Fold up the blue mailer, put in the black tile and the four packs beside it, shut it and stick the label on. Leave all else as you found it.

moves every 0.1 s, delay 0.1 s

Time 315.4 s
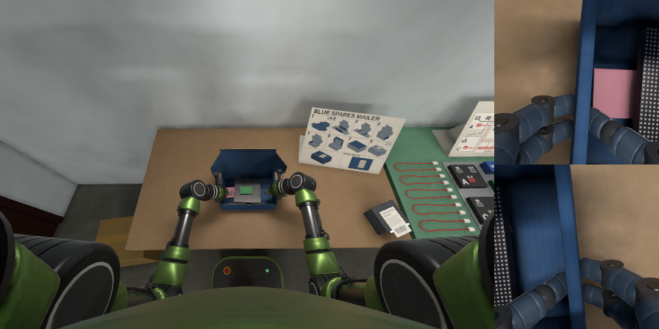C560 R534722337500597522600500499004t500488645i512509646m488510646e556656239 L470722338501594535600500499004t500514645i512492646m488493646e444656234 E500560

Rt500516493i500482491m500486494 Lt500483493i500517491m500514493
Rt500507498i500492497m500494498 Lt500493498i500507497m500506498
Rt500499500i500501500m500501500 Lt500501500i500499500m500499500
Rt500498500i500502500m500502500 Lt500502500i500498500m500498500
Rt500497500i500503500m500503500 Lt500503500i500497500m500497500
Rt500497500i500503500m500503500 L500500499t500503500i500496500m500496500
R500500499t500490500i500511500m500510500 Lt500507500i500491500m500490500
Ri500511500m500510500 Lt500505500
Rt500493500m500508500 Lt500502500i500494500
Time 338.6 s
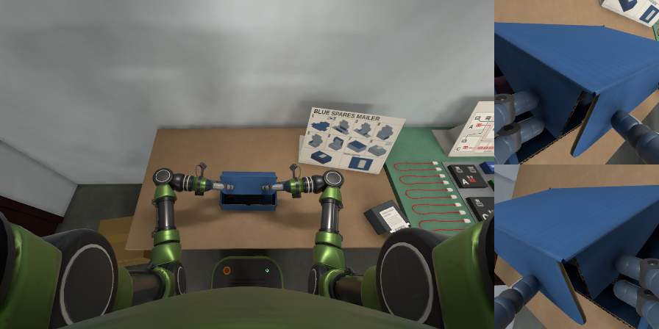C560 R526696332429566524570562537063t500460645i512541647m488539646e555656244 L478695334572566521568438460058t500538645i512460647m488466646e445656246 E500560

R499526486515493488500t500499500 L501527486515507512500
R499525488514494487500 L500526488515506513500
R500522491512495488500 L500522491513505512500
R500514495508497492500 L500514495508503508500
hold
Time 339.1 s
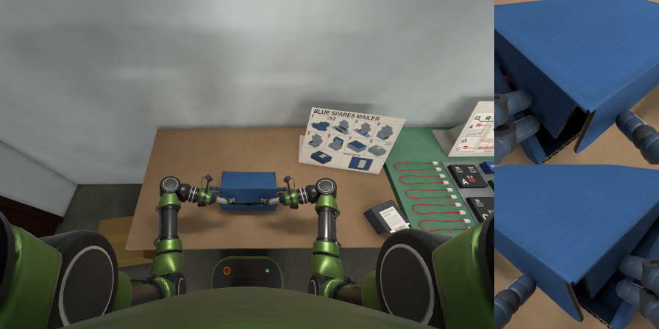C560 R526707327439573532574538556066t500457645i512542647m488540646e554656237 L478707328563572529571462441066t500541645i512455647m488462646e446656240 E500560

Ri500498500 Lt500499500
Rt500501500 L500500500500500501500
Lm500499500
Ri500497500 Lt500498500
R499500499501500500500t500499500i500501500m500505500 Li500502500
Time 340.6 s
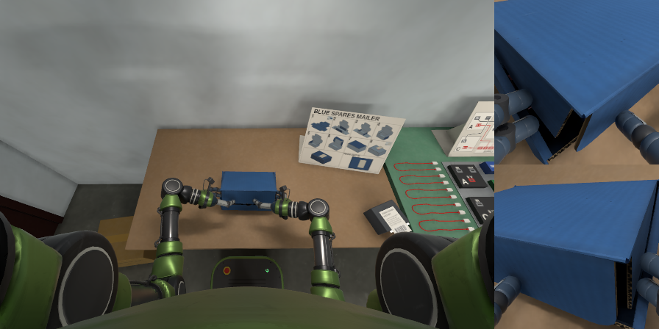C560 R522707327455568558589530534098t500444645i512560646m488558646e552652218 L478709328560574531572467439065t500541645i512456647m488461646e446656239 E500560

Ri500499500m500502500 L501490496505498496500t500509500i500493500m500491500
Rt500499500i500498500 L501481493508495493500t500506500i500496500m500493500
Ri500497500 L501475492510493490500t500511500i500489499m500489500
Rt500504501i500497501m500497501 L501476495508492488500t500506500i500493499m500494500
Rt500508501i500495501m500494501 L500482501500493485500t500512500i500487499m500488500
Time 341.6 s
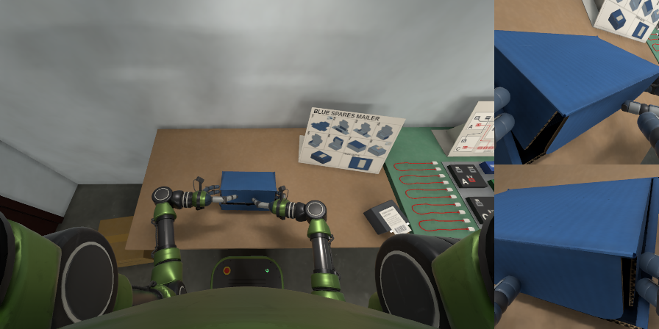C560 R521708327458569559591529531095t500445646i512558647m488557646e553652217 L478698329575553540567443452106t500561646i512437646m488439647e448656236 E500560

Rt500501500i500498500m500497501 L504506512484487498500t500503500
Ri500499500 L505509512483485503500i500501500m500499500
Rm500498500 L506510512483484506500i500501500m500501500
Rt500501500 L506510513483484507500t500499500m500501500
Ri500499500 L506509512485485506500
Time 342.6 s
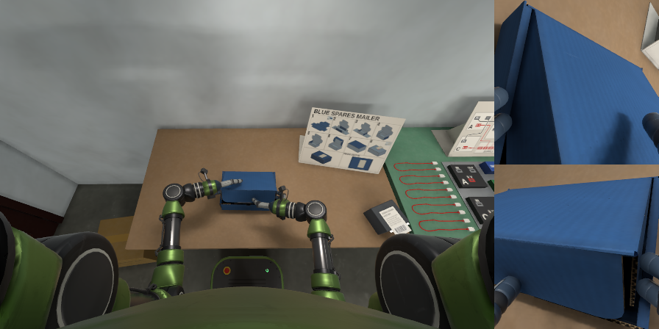C560 R521708327458569559591530530096t500445645i512559646m488557646e553652217 L481703339556573539577437505110t500564646i512436646m488438647e447655233 E500560

Lm500496500
R499504500497501501500m500499501 L502504498500500499500
R498504501496503501500 L504505497501502503500m500495500
R498505502496505500500 L506506496503503506500
R497506502497506498500 L506507496503504507500m500494499
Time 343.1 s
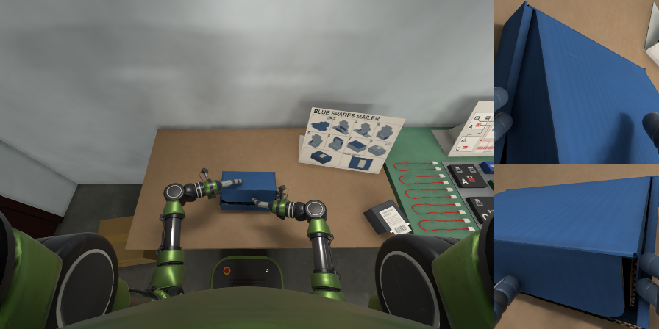C560 R521708327459570559591530529096t500444646i512559646m488557646e553652217 L481703339554574540580440505110t500564646i512436646m488439647e447655233 E500560

R497507501498506495500t500500499 L505507496503503506500
R496508500500505494500 L504507496503503506500m500494499
R496508500501504493500 L505507496504503506500m500493499
R496509499502502493500 L505508495504504507500
R497508499503500493500 L505509495504504508500m500493499
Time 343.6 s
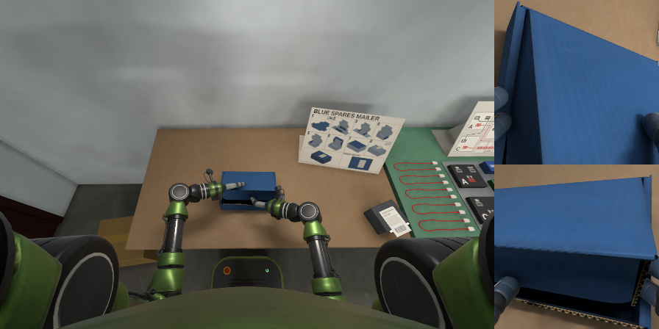C560 R520709328470572562595520523096t500444645i512558646m488556646e556651214 L483704338546578542586450498110t500565646i512436646m488438647e446655231 E500560

R498508498503499494500 L505509495505504508500m500493499
R498508498503499495500 L505509495505504509500m500496499
R498507498504498496500 L505510495505504510500
R499507497504497497500 L504510496505504510500
R500506497504495498500 L504510496506504511500m500496499
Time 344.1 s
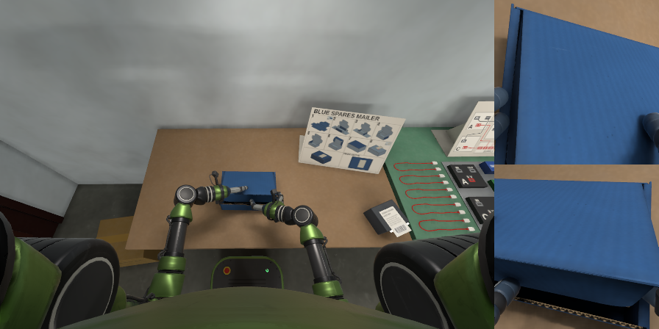C560 R520711327476571566596508526097t500444645i512560646m488556646e559650212 L484706337537581546592463491111t500565645i512436646m488436647e445655228 E500560

R500506497503494499500 L504510496506504511500
R500505497503493500500 L504510496506504511500
R500505497502494500500 L503508496505503509500m500501500
R500504498501496501500i500496501 L502506497504502507500t500501500m500503500
Lm500504501
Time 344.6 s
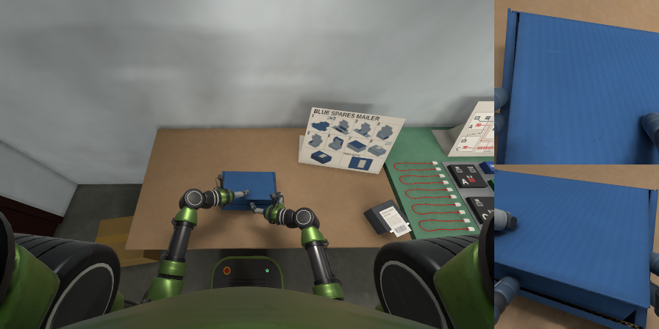C560 R520711325473567569594502535098t500444645i512563645m488555646e558650211 L485709335527581552596477485113t500564646i512436646m488433646e443654225 E500560

Rt500498500i500493501m500502500
Ri500492501
Ri500490501
R501502499498498501500i500489502m500502501 Lm500501500
R509498494497495501500i500489502m500503501
R519492490495491501500i500488502
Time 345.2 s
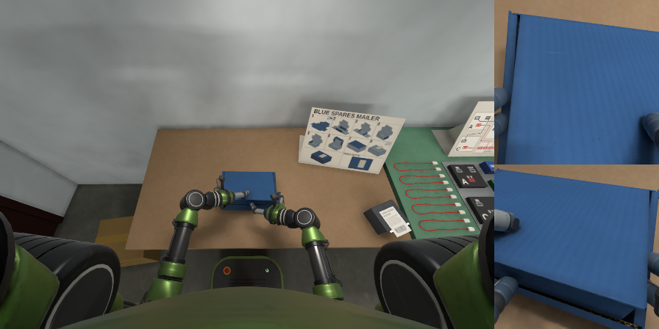C560 R520711325471567568593503536099t500442645i512562646m488555647e558650211 L485709335526581553597479484112t500565645i512436646m488436647e442654224 E500560

R527483491493486501500i500489502m500503500 L499501501499498504500
R531475496492483499500t500506500i500499500m500496499 L497499502500496508500m500502500
R535474500492483498500t500513500i500505499m500490499 L495499501504497514500t500499500
R539480504495485496500t500513500i500506499m500489499 L495501498509500519500m500500501
R548494509502490492500t500513500m500488500 L497503496512501520500t500497501m500499500
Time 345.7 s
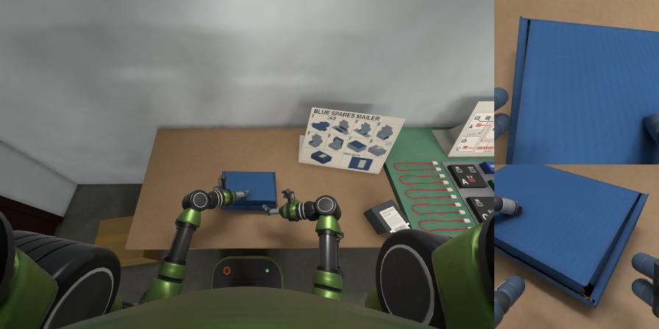C560 R532703322459573554583507555085t500451645i512554647m488551646e549652217 L484709336516582555599490487113t500567645i512436646m488437646e441654224 E500560

R556506512511495489500t500512500i500502500m500487500 L499504496512502518500
R563514512516498487500t500512500m500487500 L500505497510502514500t500496501
R567515511518498486500t500512500m500488500 L500506497509502511500t500496501
R569514508518496484500t500511500m500488500 L500507497506502508500t500496501
R571512505518495483500t500505500m500489500 L499505498504501506500
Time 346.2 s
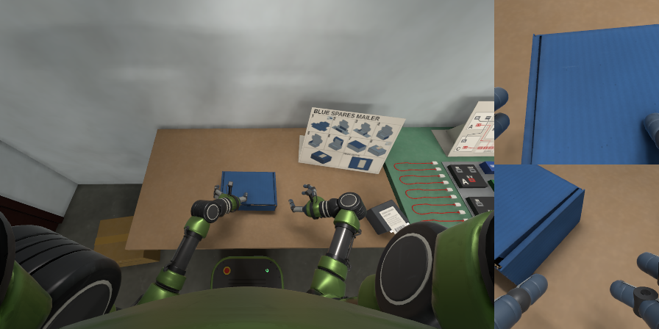C560 R558706327466568565578482560059t500469645i512557647m488533646e546654228 L483710335499573568598514485112t500565645i512436646m488436647e435652221 E500560

R572509501517494483500t500504500m500495500 L499493498502501504500
R572507497515493483500m500496500 L496481497500500502500t500494500i500506500m500505500
R572504492514492483500t500506498i500494500m500497499 L486473497496498499500t500489500i500513500m500512500
R571502487513492483500t500501500i500496500m500498500 L473474497491496497500t500489499i500513500m500512500
R571500482512491483500i500489500 L460478498487494496500t500489500i500512500m500512500
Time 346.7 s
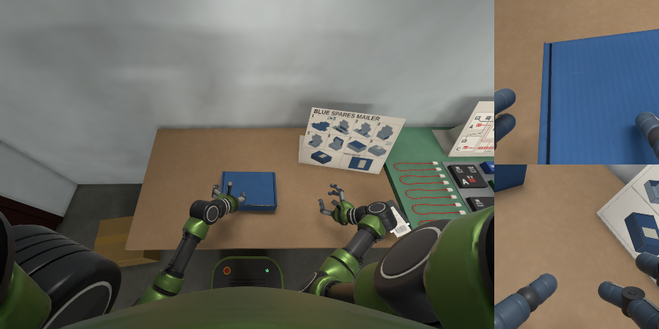C560 R590709327474557578563449559046t500476644i512555647m488524646e548656238 L480705334497574567597517486095t500556646i512445646m488444647e434652219 E500560

R570499479511491483500i500488500 L452482499484494495500t500488500i500513500m500512500
R569497475510490483500i500488500 L448485500482493495500t500488500i500512500m500512500
R567496472509489483500i500488500 L446486500482493494500t500488500i500512500m500512500
R565494468507489483500i500488500 L446486499482492495500t500488500i500512500m500512500
R563494465506489483500i500488500 L448487499482493495500t500488500i500512500m500512500
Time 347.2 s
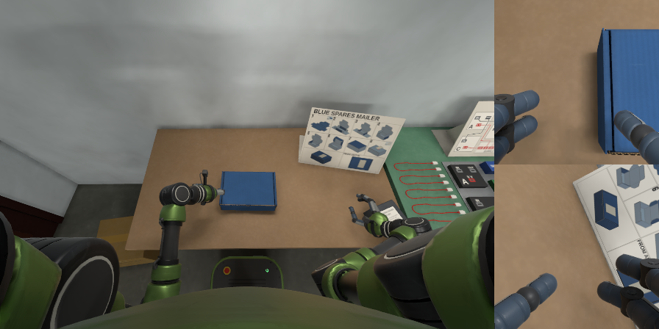C560 R620708317475550583538426556039t500475645i512538647m488524646e560656247 L459698333498588547599506492059t500539646i512463646m488462647e445653221 E500560

R561493461505489483500i500488500 L456489499485494496500t500488500i500512500m500512500
R559492458504488483500t500506498i500497499m500496499 L466491499488495497500t500498500i500501500m500501500
R558491455503488483500t500514496i500493498m500489498 L479495498t500492498i500506499m500506499
R556490453502488483500t500501500i500498500m500499500 Lt500496500i500504500m500504500
R553490451501488483500t500494502i500497501m500504501
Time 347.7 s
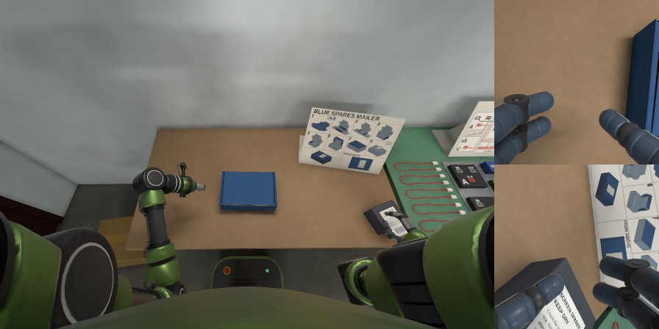C560 R646705299473550582508416554022t500483643i512526646m488518645e576654248 L444694332500595530600500499035t500526645i512474646m488473646e448655233 E500560

R549491452500489484500 Lt500499500i500501500m500501500
R540492459500490486500 Lt500490497i500508498m500508498
R529494469499493490500 L499500500t500500501i500501500m500502500
R515496483499496494500 Lt500502501
Li500497501
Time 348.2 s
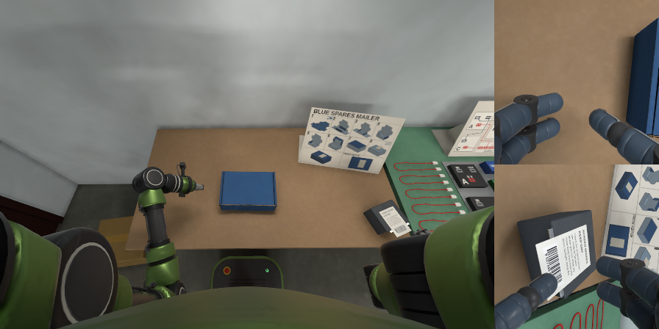C560 R664702282471555578482417552032t500475645i512524647m488524646e590649246 L443694333500595530600501499024t500520645i512480646m488479646e448656234 E500560

R500499498
hold
R499499499
hold
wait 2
R498498500
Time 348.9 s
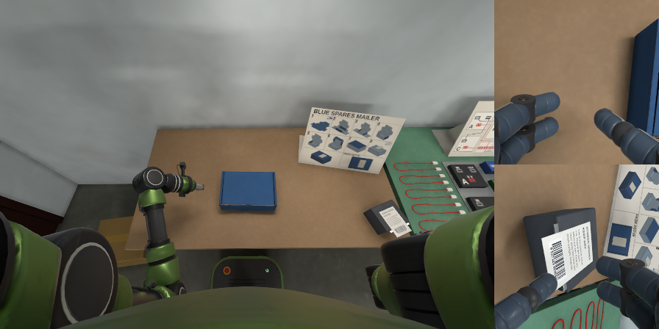C560 R665702281471556578481417553032t500475646i512524647m488524646e592649245 L443694333500595530600501499028t500523646i512478646m488478646e448655234 E500560

L498501500
hold
hold
hold
R502513499506500502500
R505526499512500504500
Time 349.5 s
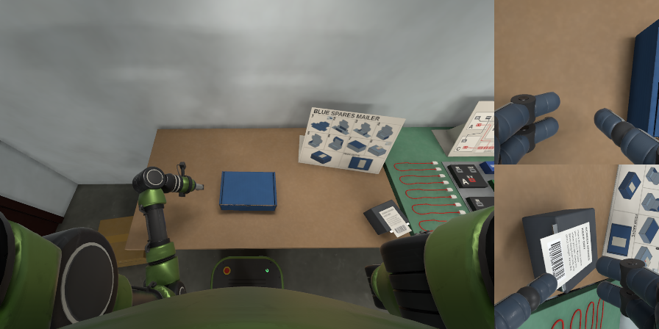C560 R665702281472556578481417553032t500475646i512524647m488524646e591649245 L443694333500595530600501499028t500523646i512478646m488478646e448656234 E500560

R507534499516500506500
R507534500516500506500
R504530503515500505500
R499522509511501504500
R493514516508501503500
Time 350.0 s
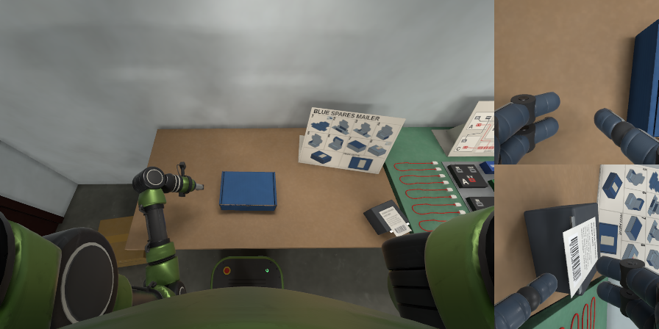C560 R668714282467536587488407533032t500475646i512524647m488524646e605641242 L443694333500595530600501499028t500523646i512478646m488478646e447656235 E500560

R490508521505501502500
R490505521504500501500
R493503514
hold
hold
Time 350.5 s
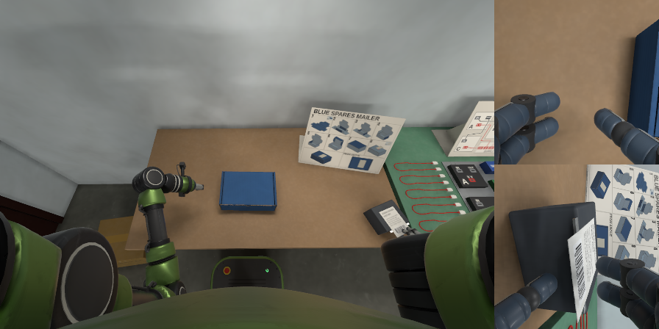C560 R665719289467526591491403525032t500475646i512524647m488524646e611638244 L443694333500595530600501499028t500523646i512478646m488478646e448656234 E500560

R499499499t500505500i500494500m500495500
hold
Rt500505500i500494500
Rt500505500i500494500m500495500
Rt500505500i500494500m500495500
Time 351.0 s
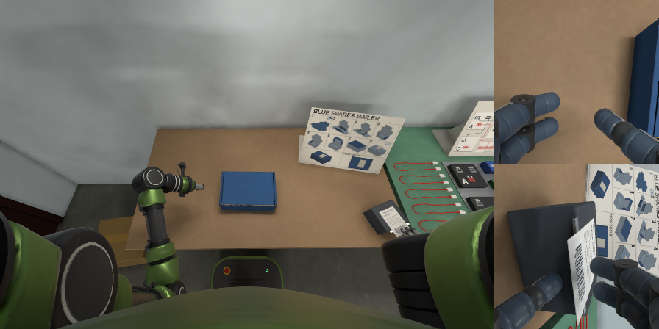C560 R665719290467526591491404525022t500480646i512519647m488520646e610638244 L443694333500595530600501499028t500523646i512478646m488478646e448656235 E500560

Rt500505500i500494500m500495500
Rt500505500i500494500m500495500
Rt500505500i500494500m500495500
Rt500505500i500494500m500495500
Rt500505500i500494500m500495500
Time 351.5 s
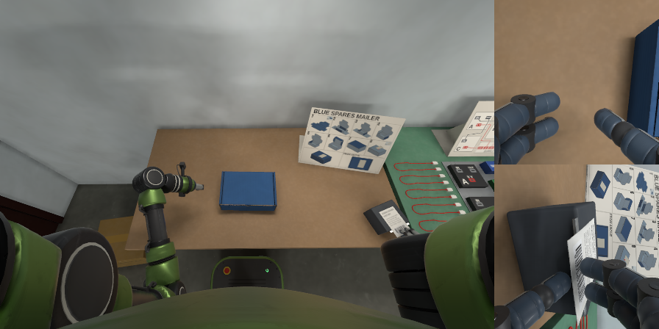C560 R665719290467526591491404525007t500487646i512510647m488513647e611638244 L443694333500595530600501499028t500523646i512478646m488478646e448656234 E500560

Rt500505500m500495500
Rt500505500i500498499m500495500
Rt500505498i500494498m500497499
Rt500513493i500487494m500491495
Rt500520487i500481490m500485491
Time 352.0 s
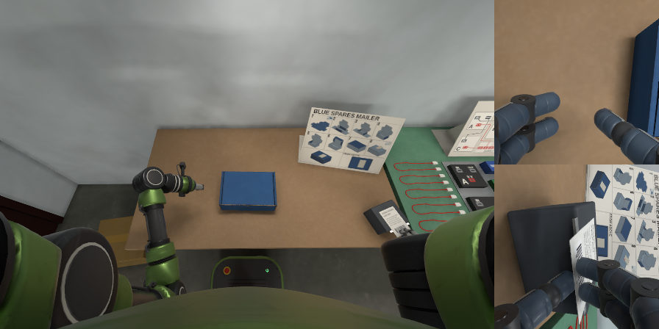C560 R665719290467526591491403525000t500492646i512508648m488508647e611638244 L443694333500595530600501499028t500523646i512478646m488478646e448656235 E500560

Rt500522487i500479489m500484491
Rt500520488
Ri500480490m500485493
R499500499500500500500
hold
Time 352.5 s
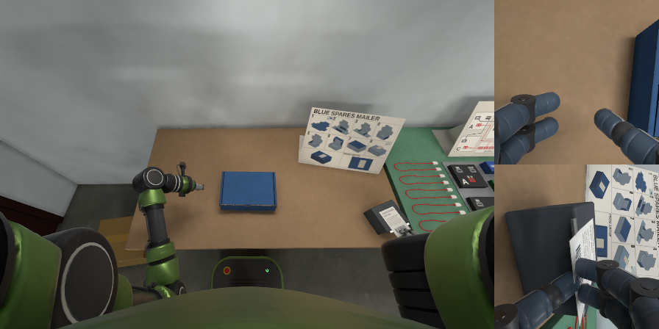C560 R665719290467526591491403524000t500494644i512506647m488506645e611638244 L443694333500595530600501499028t500523646i512478646m488478646e448656234 E500560

hold
R501492494498500499500
R503483489496500498500 L499499499
R506472481494500497500
R508463474494500497500 L499499498
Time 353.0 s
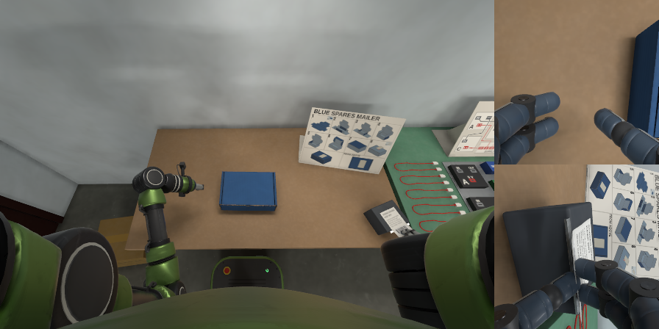C560 R665716288467529590490404527000t500495644i512505647m488506646e608640244 L443694333500596530600501499028t500523646i512478646m488478646e448655234 E500560

R508457473495500498500
R508455473495500498500
R506457478494500498500
R500464486494500498500
R486480506494502500500
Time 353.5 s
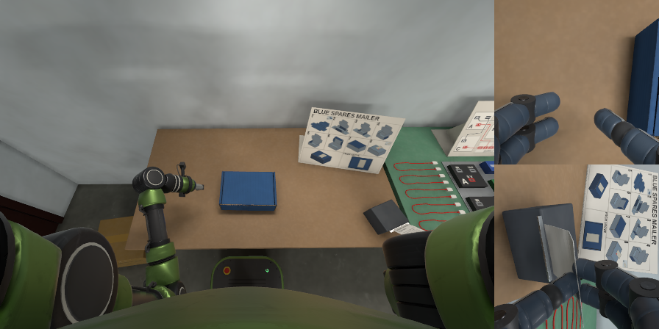C560 R669698278469539587487408537000t500495644i512505647m488506646e600645242 L443694333500595530600501499028t500523646i512478646m488478646e448656235 E500560

R471496527493503501500t500518490m500484492
R458507543493504502500
R452510550493505501500
R449510551494505501500
R447509550494505501500
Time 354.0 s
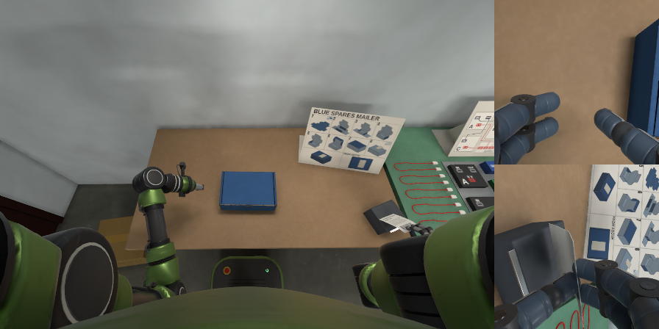C560 R655698292473548583490413548000t500495644i512505647m488506646e585651246 L443694333500595530600501499028t500523646i512478646m488478646e448656234 E500560

R446506549495504501500
R444504547495504500500
R442502545495504500500
R440500543496504499500
R438499540496504499500
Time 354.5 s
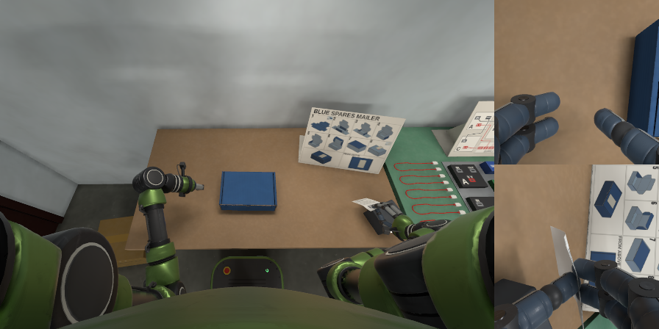C560 R631700314479556580494418556000t500494644i512505647m488506646e563656247 L443694333500595530600501499028t500523646i512478646m488478646e448656234 E500560

R437497538497504499500
R436496535497504499500
R435495532498503498500
R433495529499503498500t500517491
R432494527500503498500
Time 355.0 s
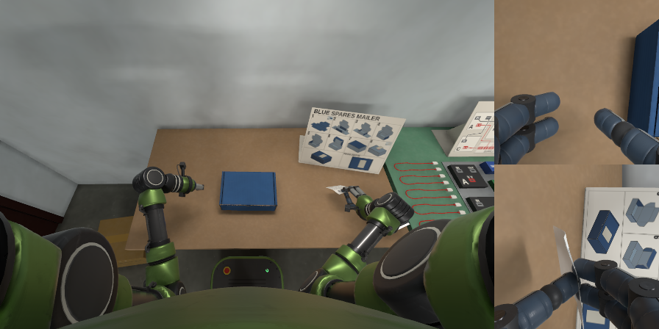C560 R603699331485561578495421561000t500494644i512505647m488506646e549656239 L443694333500595530600501499028t500523646i512478646m488478646e448656234 E500560

R431493524500503498500
R430492521501503498500
R429492517502503498500
R428493515503503498500
R427492512504503498500
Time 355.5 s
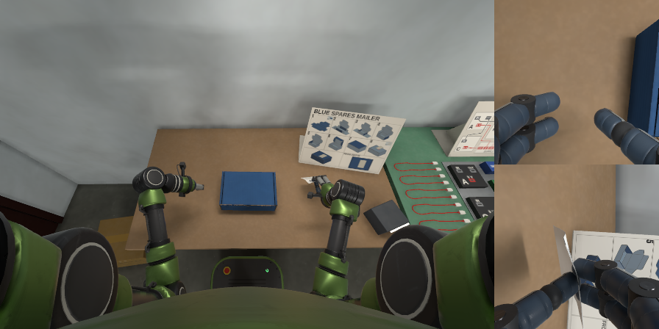C560 R573696341493562578496421562000t500494644i512505647m488506646e549654227 L443694333500595530600501499028t500523646i512478646m488478646e448656234 E500560

R427493509504503499500
R427492506506503499500
R427492504507503499500
R426491501508502500500
R426491499508502501500i500481489m500483491
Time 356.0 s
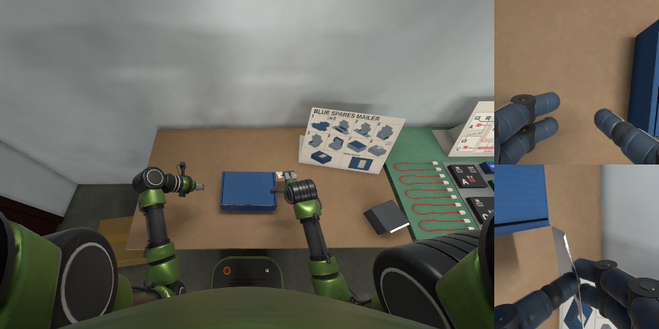C560 R540693345500556583497417556000t500494644i512505647m488506646e559654224 L443694333500595530600501499028t500523646i512478646m488478646e448656234 E500560

R427491496509502502500
R430491494509502502500
R441491493508502502500
R454493494506501502500
R473496495504500502500
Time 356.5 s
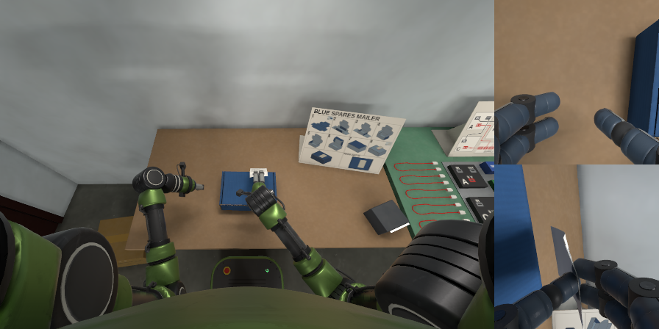C560 R511689343502545590500410545000t500494644i512505647m488506646e564655234 L443694333500595530600501499028t500523646i512478646m488478646e448656234 E500560

R488498497
hold
hold
hold
Rt500516492
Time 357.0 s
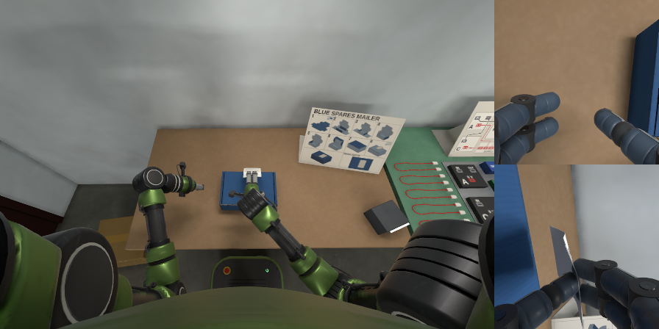C560 R506688343502542591501409542000t500494644i512505647m488506646e563656236 L443694333500595530600501499028t500523646i512478646m488478646e448656234 E500560

hold
R501500499
hold
hold
R501500499
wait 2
L510502506498501499500
L522504514495501499500
L537507525492501499500
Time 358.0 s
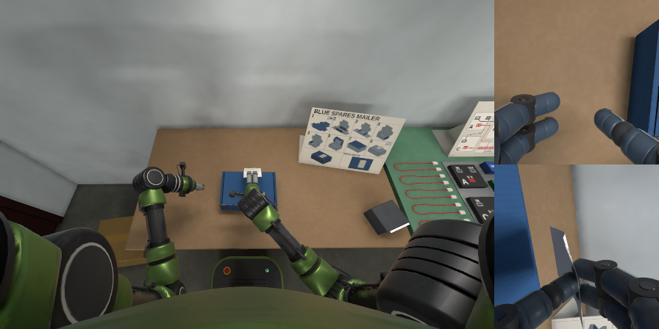C560 R506688343501542591501409542000t500494644i512505647m488506646e563656236 L444694333500596529600500499028t500523646i512478646m488478646e448656235 E500560

L547508533491501499500
L555508536490501499500
R501500499 L559507535490501499500
R501504495 L562505530490500500500
R501508490 L561503525490500501500
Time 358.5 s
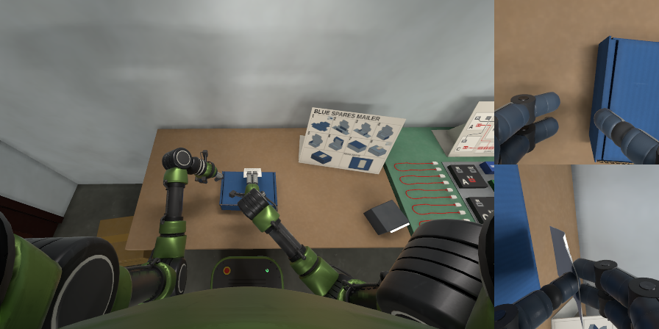C560 R506688343502542591501409542000t500494644i512505647m488506646e563656236 L464698346501599515600499497028t500523646i512478646m488478646e445656253 E500560

R501512487500501500500 L552501518492500501500
R500511488 L540500511494500500500
R500508492 L523500505
L510500501
hold
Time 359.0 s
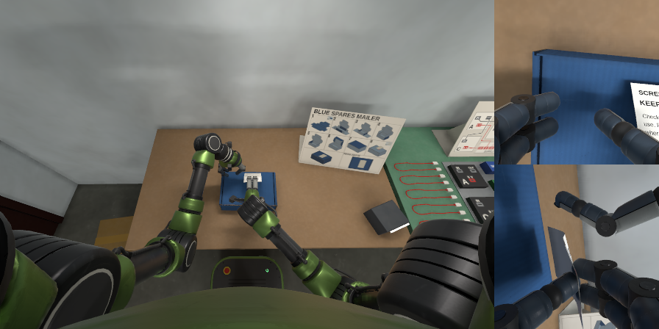C560 R506693339502542591502409542000t500494644i512505647m488506646e565655234 L485699354499600503600501498028t500523646i512478646m488478646e450653268 E500560

hold
Rt500515493i500480489m500482490
R500500498
R500503496500499500500
R500507494
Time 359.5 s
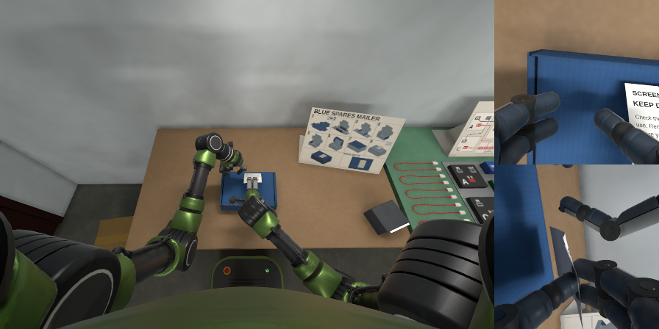C560 R506693339502542591502409542000t500494644i512505647m488506646e566655234 L486699354500600503600500498028t500523646i512478646m488478646e450653269 E500560

R500512494
R500515495500499500500
R500518494497499500500
R500521492494500500500 L502500499
R500523490490500500500 L510502500
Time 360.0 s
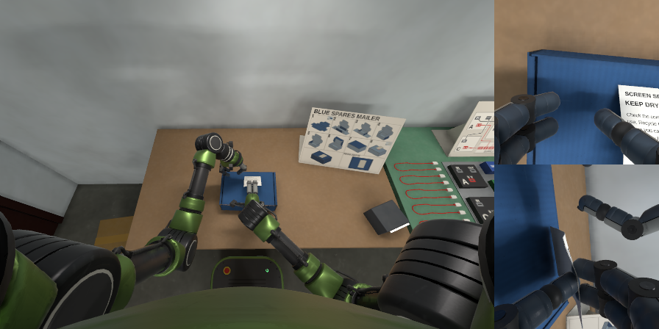C560 R506699337501543590501410543000t500494644i512505647m488506646e567655233 L486699354500600504600500498028t500523646i512478646m488478646e450653269 E500560

R500525490488500500500 L519504500
R499523491487500500500 L530506501
R500521493487500500500 L537507501500499500500
R500513495491500500500 L541508501
R500506497495500500500 L539509500
